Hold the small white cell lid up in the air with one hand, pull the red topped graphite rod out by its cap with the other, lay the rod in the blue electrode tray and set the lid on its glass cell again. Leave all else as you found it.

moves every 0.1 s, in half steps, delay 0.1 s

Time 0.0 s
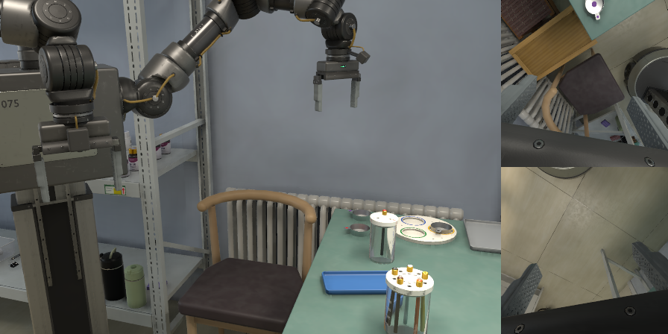C517 R429572442500600500589500545110e367489435 L562558572500600500411500455110e498480585

hold
R500496500 L500494500
R500484500e500484500 L500482500e500484500
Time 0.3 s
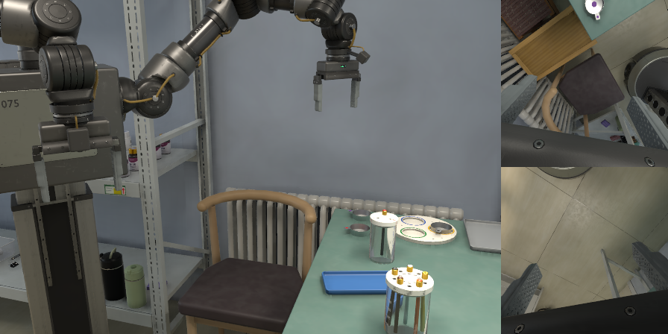C517 R429572442500600500589500545110e367489435 L562558572500600500411500455110e498480585

R500466500e500466500 L498466500e500466502
R498448500e498450500 L498450500e500452500
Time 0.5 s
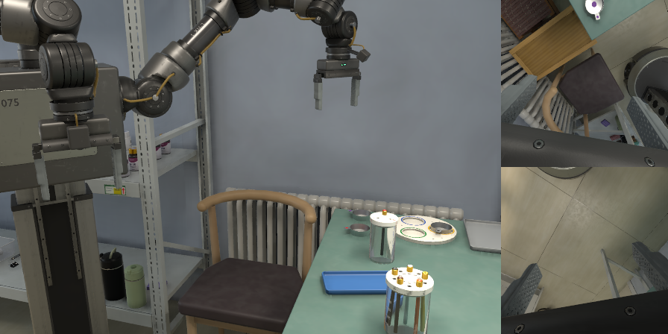C517 R429569442500600500589500545110e367486435 L562555572500600500411500455110e498477585

R498440500e498446504 L498440502e497446494
R498444500e498448504 L500444500e499450494
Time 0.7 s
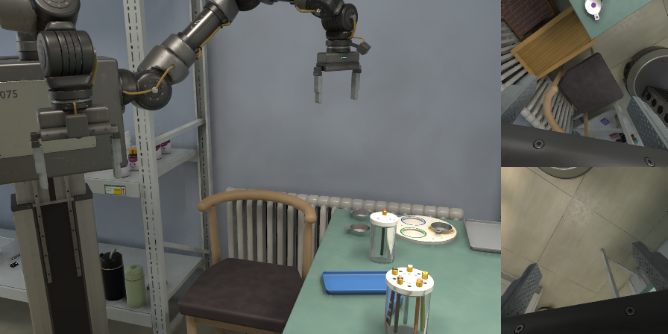C517 R429563442500600500589500545110e367481435 L562549572500600500411500455110e498472585

R500452500e500454502 L500452500e500454498
R500456500e500456500 L500456498e500456500
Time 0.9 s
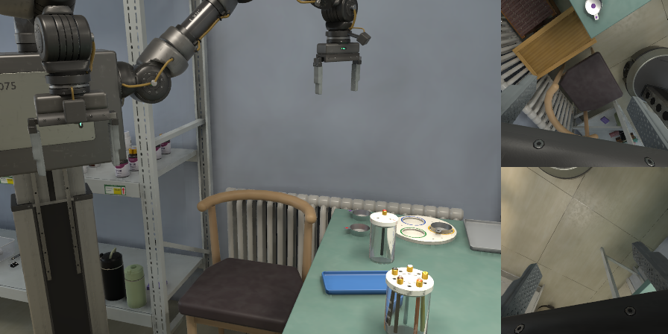C517 R429559442500600500589500545110e367479435 L562545572500600500411500455110e498470584

R500458500e500458498 L500458500e500456502
R498458500e500456498 L500456500e500456502
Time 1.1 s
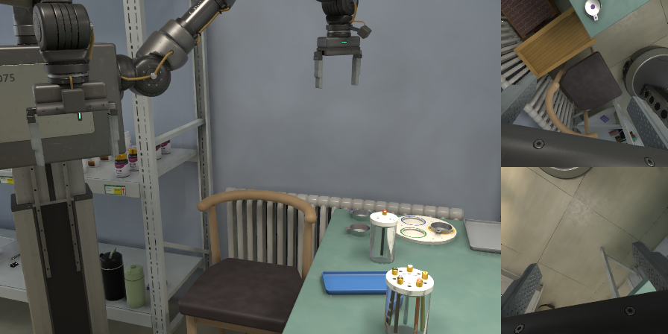C517 R429554442500600500589500545110e367472435 L562540572500600500411500455110e498463584

R498458500e500456498 L498456500e502456502
R498462500e502458496 L498460500e502456504
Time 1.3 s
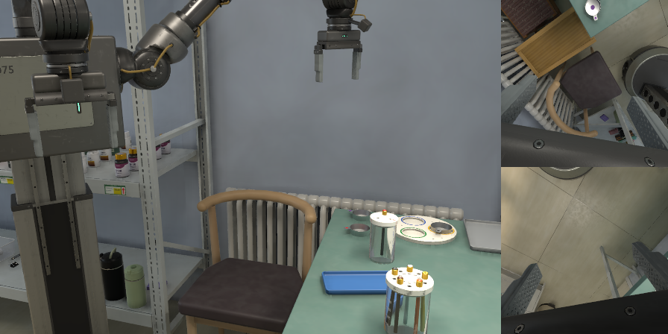C517 R429550442500600500589500545110e367468435 L562536572500600500411500455110e498459584

R500476500e502472496 L498476500e503470506
R500492500
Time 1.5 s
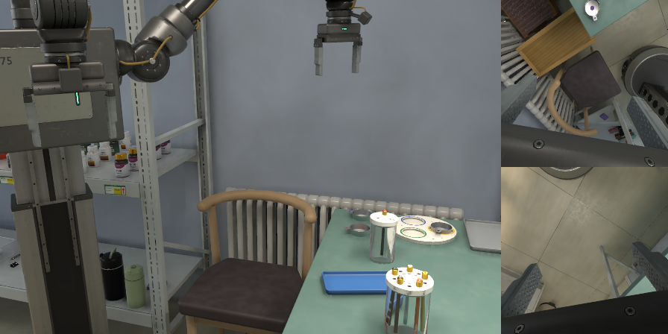C517 R428547442500600500589500545110e367465435 L562533572500600500411500455110e498456585

hold
hold
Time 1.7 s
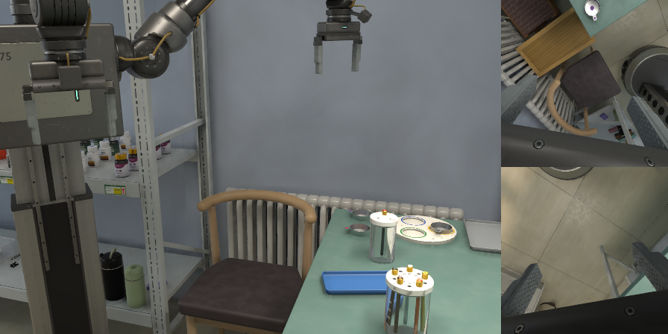C517 R429547442500600500589500545110e367464434 L562533572500600500411500455110e498456585

L500498500
hold
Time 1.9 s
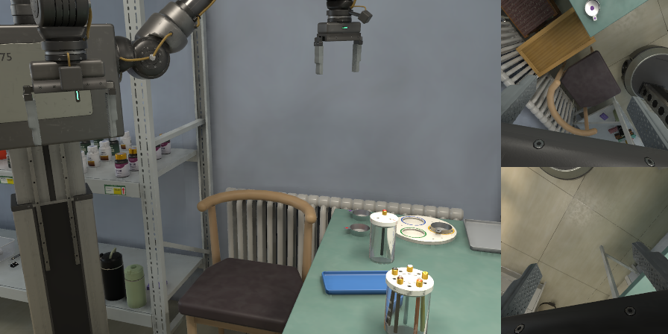C517 R429547442500600500589500545110e367464434 L562533572500600500411500455110e498456585

hold
L500502502
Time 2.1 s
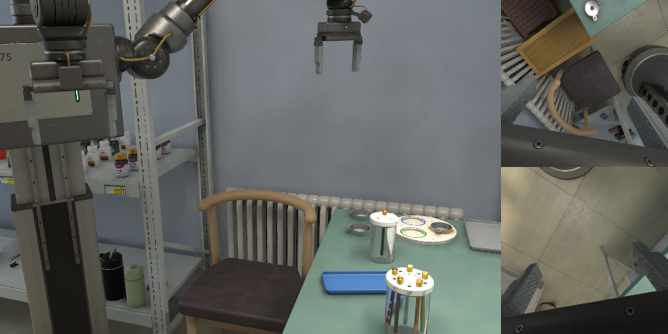C517 R429547442500600500589500545110e367464435 L562533572500600500411500455110e498456585

L501508508498498500500
L502518514496496500500
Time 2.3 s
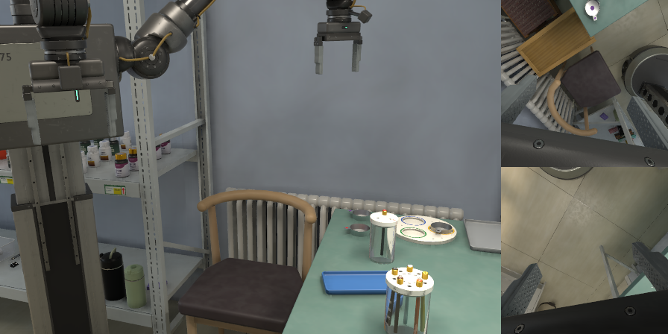C517 R429547442500600500589500545110e367464435 L562533573500600500411500455110e498456586

L506528523494492499500
L507538527492490501500
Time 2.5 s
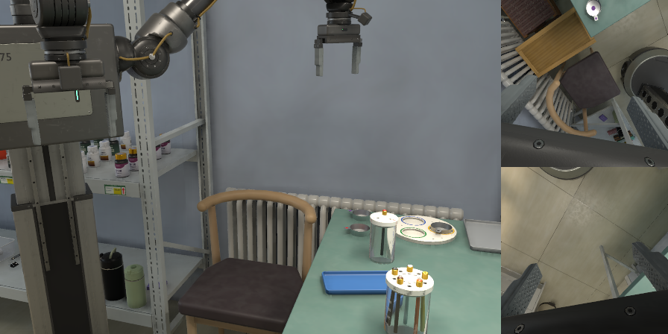C517 R429547442500600500589500545110e367464435 L563536575500600498412499453110e499458589

L509550531490488501500
L507562531490488501500e516556554
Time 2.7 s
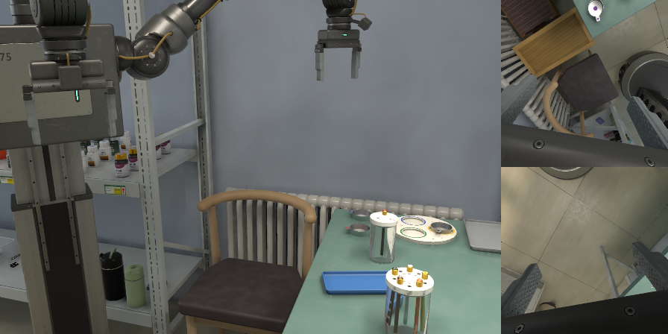C517 R429547442500600500589500545110e367464435 L563539577500600496413498450110e499459590

L507576527488488501500e517568560
L508588519488488503500e522578557
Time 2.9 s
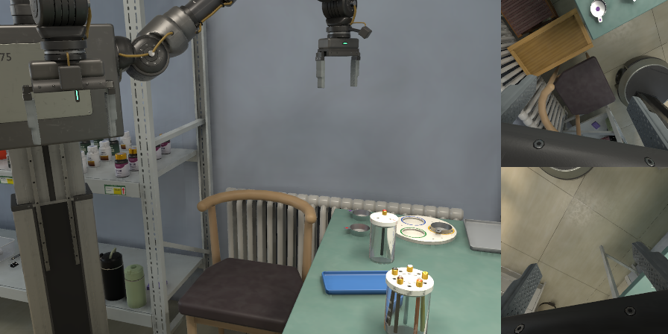C517 R429547442500600500589500545110e367464435 L564547580500600491416495446110e501468598

L507598509485488504500e525586551
L507606493487490505500e530594542
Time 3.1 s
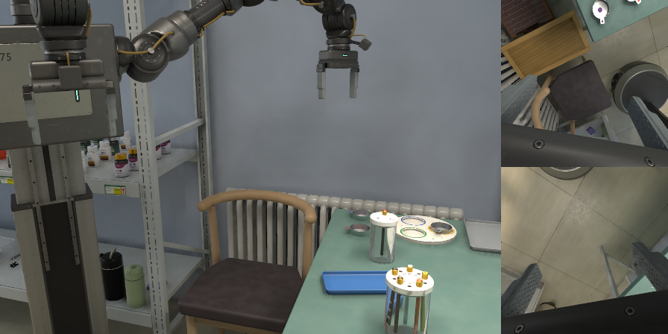C517 R429547442500600500589500545110e367464435 L565554582499599487418492444110e503472601

L505614474487492507500e531602532
L505614454487494507500e532602518
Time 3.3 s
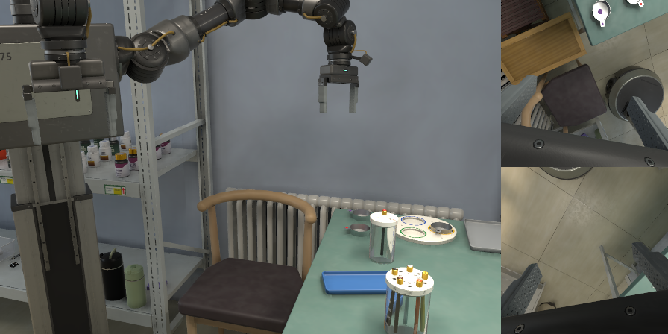C517 R429547442500600500589500545110e367464434 L565565581498598483420488442110e505481606

L505614434487496505500e538608502
L506606412490500503500e540606488
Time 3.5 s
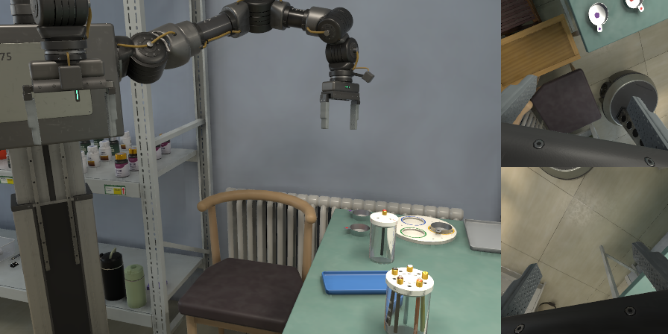C517 R429547442500600500589500545110e367464434 L566579574496597477421483441110e510496607

L506596392490504503500e544600469
L506584376492506501500e545596455
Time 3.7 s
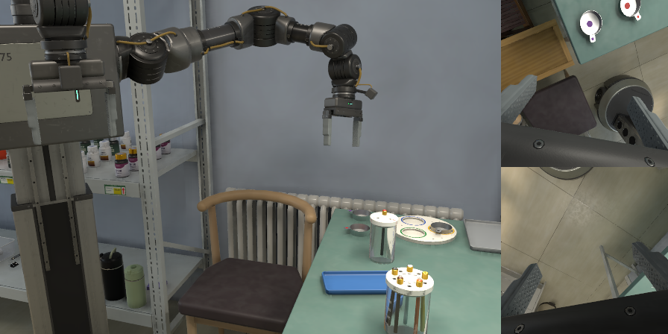C517 R429547442500600500589500545110e367464434 L567588565495596474421480442110e515506605

L507568362492508499500e545584441
L509548348494510495500e542566426
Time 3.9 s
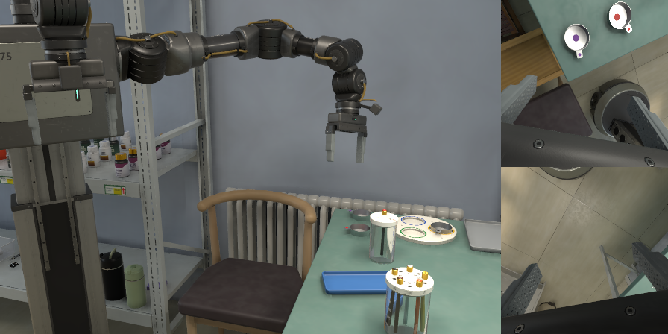C517 R429547442500600500589500545110e367464434 L568596552494596471420478445110e519514599

L507530348497512494500
L502514353499510492500e535540417
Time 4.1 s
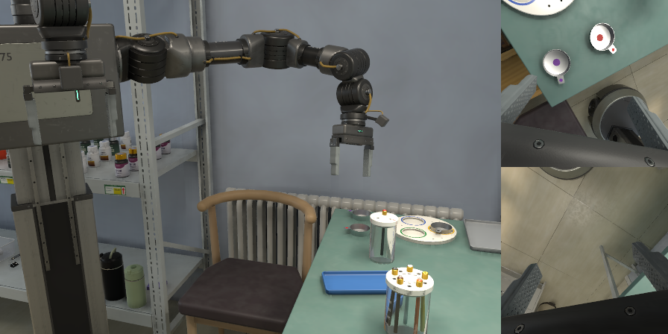C517 R429547442500600500589500545110e367464434 L568599540494595471418479447110e521517595

Re500498500 L497502363501508492500e530522413
L495494379505506492500e526506414
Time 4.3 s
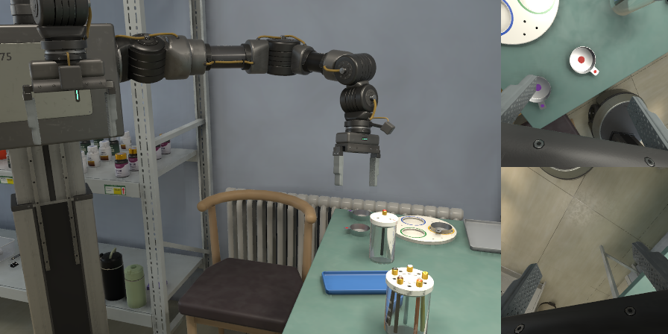C517 R429547442500600500589500545110e367464434 L569600526495595471416481450110e525522587

L494486391507504493500e521494416
L494480405509500491500e517484423
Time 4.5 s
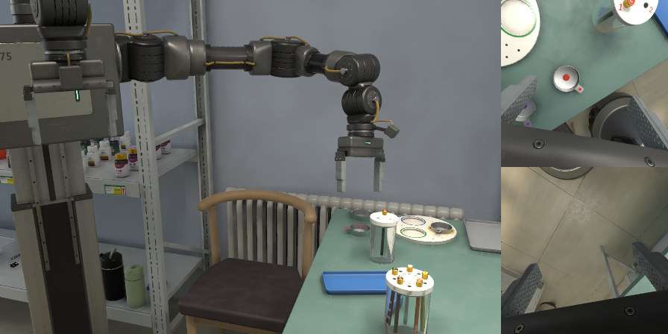C517 R429547442500600500589500545110e367464435 L568599513497596473414484451110e528522574

L497472417509500489500e514480429
L500466430509500489500e509476435
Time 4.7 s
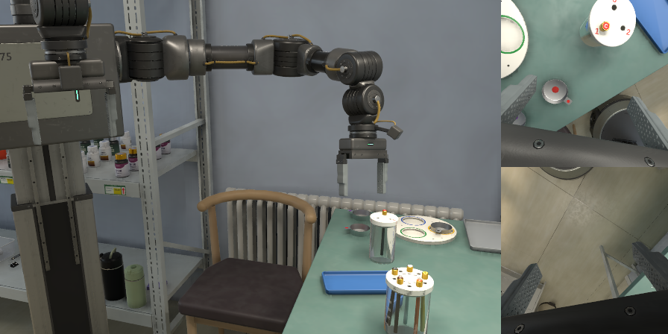C517 R429547442500600500589500545110e367464435 L568597506500597475414487451110e529522571

L500464442507500489500e504476444
L503466454507498489500e501476452
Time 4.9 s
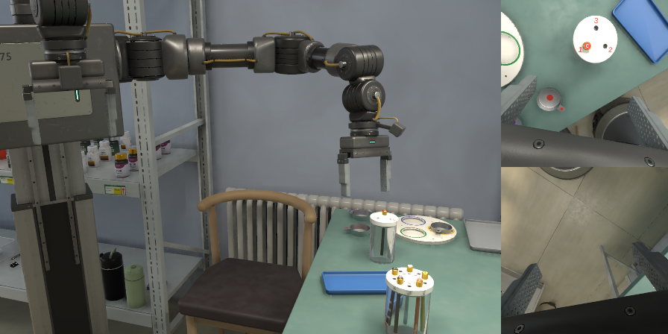C517 R429547442500600500589500545110e367464435 L568593498504598479413493451110e530518562

L504470462505498490500e500478460
L505476470503500492500e500480468
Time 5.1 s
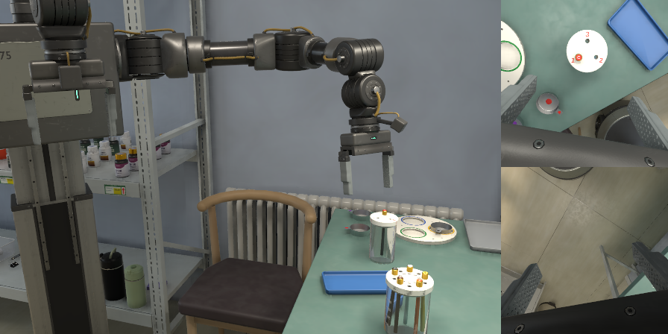C517 R429547442500600500589500545110e367464434 L568591495507598481413496450110e531517560

L504482482503500494500
L501490490
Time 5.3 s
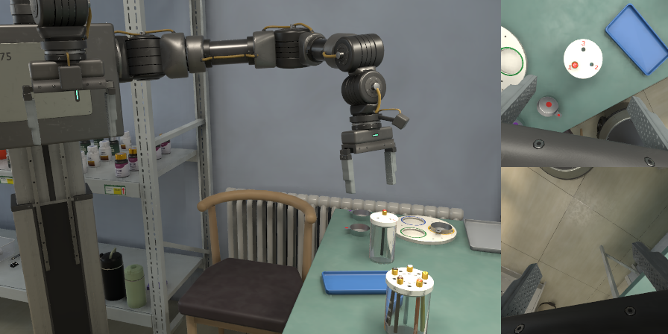C517 R429547442500600500589500545110e367464435 L569588492510598482413499450110e531514556

hold
hold
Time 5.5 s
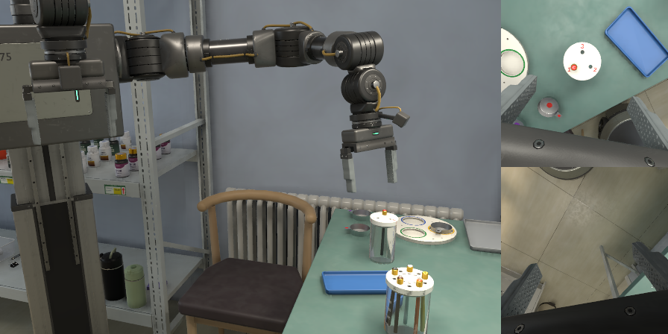C517 R429547442500600500589500545110e367464435 L569588492510598482414500450110e531514555

hold
R504504502506510503480e506500505 L511522491500500500476
R509508507511518505500 L522548480
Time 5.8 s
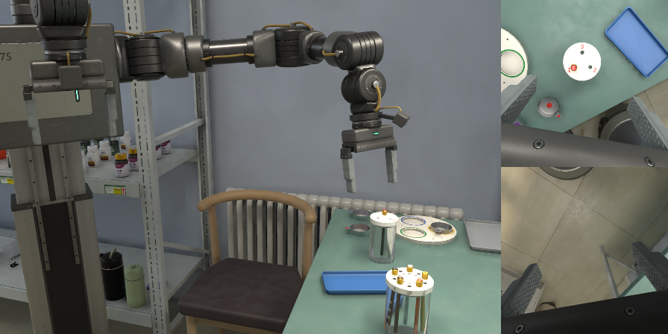C517 R429547442500600500589500545110e367464435 L569588492510598482414500450110e531514555

R517514510517528506500e520514504 L525566477
R521518510519532506500e521526494 L523568478
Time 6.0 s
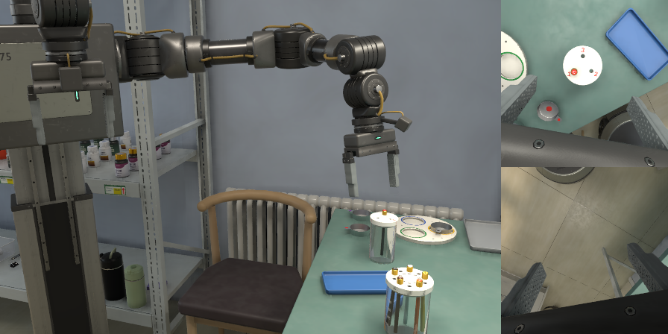C517 R429547443499600503592500540092e368464435 L571592490510598482414500450103e531515552

R519514508517530506500 L516560484
R513510509514522504500 L507548489
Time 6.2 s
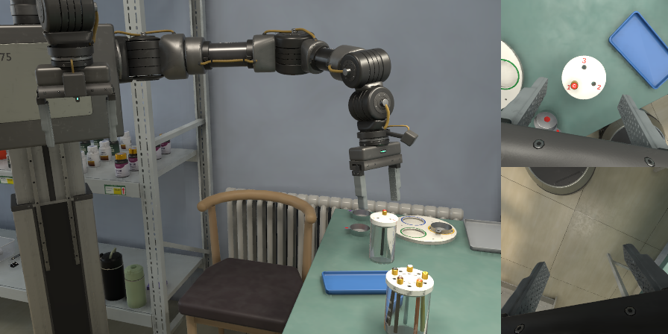C517 R432549444497599511596500527090e371468435 L574600488510598482414500450086e530519546

R505504507508512501500 L501528494
R500502504
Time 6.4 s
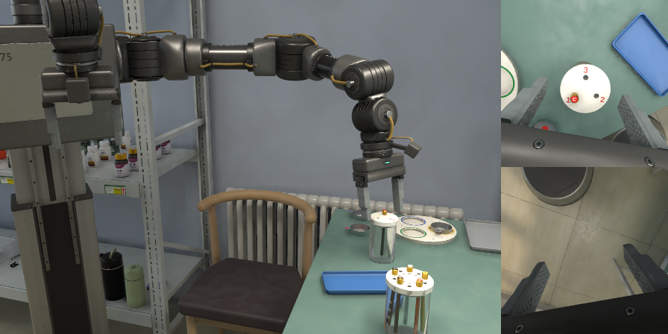C517 R433550445496599516598500521090e372470434 L574605487510598482413500450086e530521545

hold
hold
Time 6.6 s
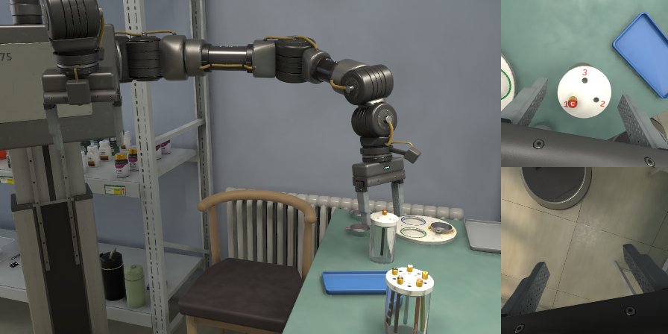C517 R433550445497599517598500520090e372470434 L574605486510598482414500450086e530521545

hold
L500500500500500500460
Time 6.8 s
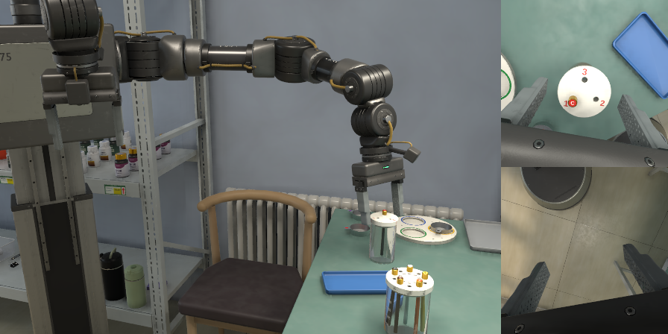C517 R433550445497599517598500520090e372470434 L574605487510598482414500450086e530521545

L500500500500500500460
L500500500500500500460
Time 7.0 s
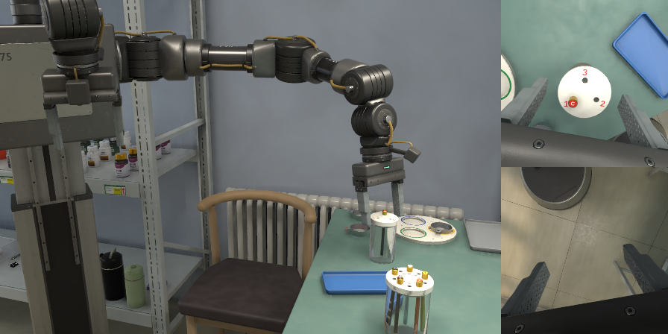C517 R433550445497599517598500520090e372470434 L574605487510598482414500450079e530521545

L500498500500500500460
L500498500500500500460
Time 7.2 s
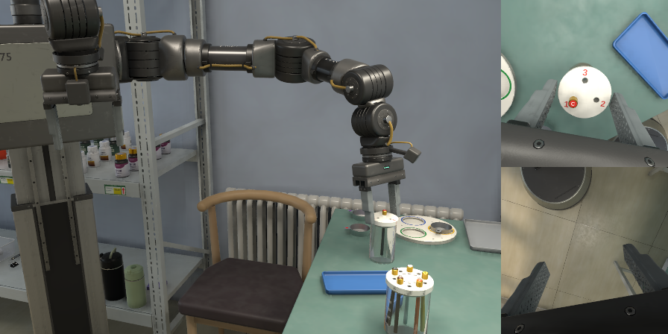C517 R433550445497599517598500520090e372470434 L574605487510598482414500450059e530521545

L500500500500500500490
R502502502504506500500 L498494500500500500490
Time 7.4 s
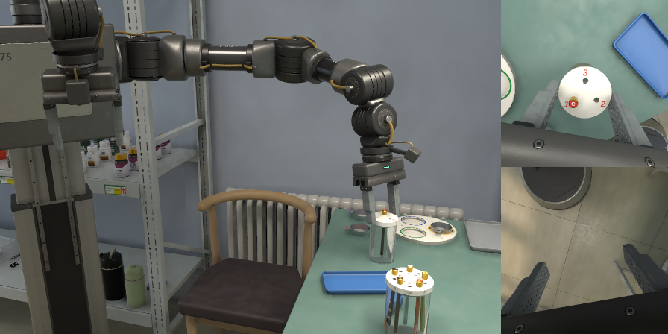C517 R433550445497599517598500520090e372470434 L574605486510598482414500450059e530521545

R508506505508514501500 L498486502500500500490
R513510508514522502500 L498466500
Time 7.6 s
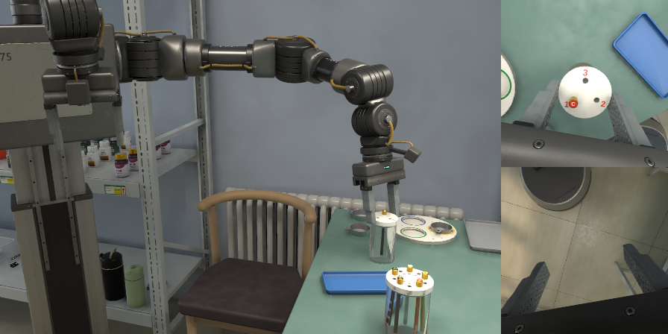C517 R434551445497598518598500518090e372470433 L574605487510598482414500450059e530521545

R517514508518528502500 L500440500
R521516510522532502500 L498412500
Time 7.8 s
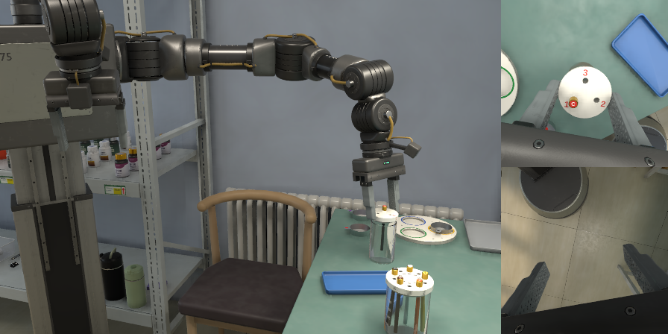C517 R436552446498597524600500508090e373474431 L574600487510598482414500450059e530519546

R523516511522536500500 L498392500e497440506
R525514513522536498500 L489388495500502500500e494426501
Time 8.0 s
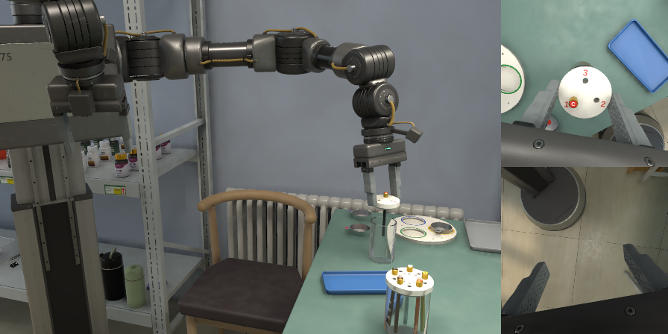C517 R438554447501595532600501496090e373478429 L574590487510598482414500450059e530514547

R525514511523536496500 L476390483500508500500e490420497
R525514511523536494500 L451416468500518498500e490432495
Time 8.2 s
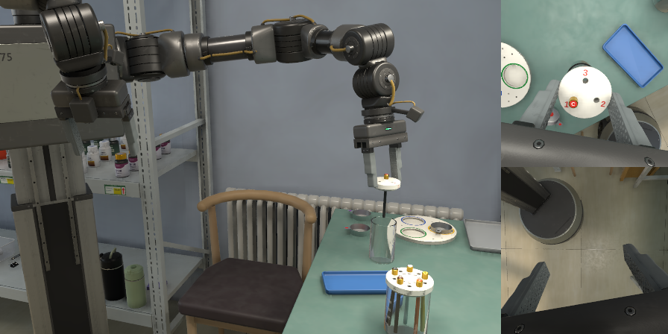C517 R440555448504593537599501487090e373481427 L574582486510598481413500450059e530510547

R527514509523536492500 L425452449502528500500e489448491
R527516511523536490500 L406484439502534500500
